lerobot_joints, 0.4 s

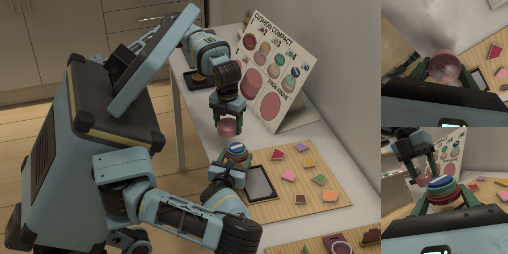R joints -56 133 53 134 125 44 130, 456 -36 79, 57 82 0, 82 -57 -1, 70. L joints 139 28 -99 108 104 -85 120, 463 89 96, 1 0 -100, 67 -74 1, 71. Torso joints 341. Base. Camera 74 -1259 1196, 15 77 -61, 97 -23 -5
{"right_j1.pos": -56.4, "right_j2.pos": 133.0, "right_j3.pos": 53.4, "right_j4.pos": 133.6, "right_j5.pos": 124.8, "right_j6.pos": 43.7, "right_j7.pos": 129.6, "right_grip.pos": 64, "left_j1.pos": 139.2, "left_j2.pos": 28.3, "left_j3.pos": -98.5, "left_j4.pos": 108.1, "left_j5.pos": 104.2, "left_j6.pos": -85.0, "left_j7.pos": 120.2, "left_grip.pos": 64, "t1.pos": 341.4, "forward.pos": 0.0, "left.pos": 0.0, "turn_left.pos": 0.0}

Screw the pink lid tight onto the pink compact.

{"right_j1.pos": -56.4, "right_j2.pos": 133.0, "right_j3.pos": 53.4, "right_j4.pos": 133.7, "right_j5.pos": 124.9, "right_j6.pos": 43.7, "right_j7.pos": 129.6, "right_grip.pos": 55, "left_j1.pos": 142.4, "left_j2.pos": 17.1, "left_j3.pos": -93.8, "left_j4.pos": 99.3, "left_j5.pos": 109.5, "left_j6.pos": -89.0, "left_j7.pos": 122.9, "left_grip.pos": 55, "t1.pos": 341.4, "forward.pos": 0.0, "left.pos": -0.1, "turn_left.pos": 0.0}
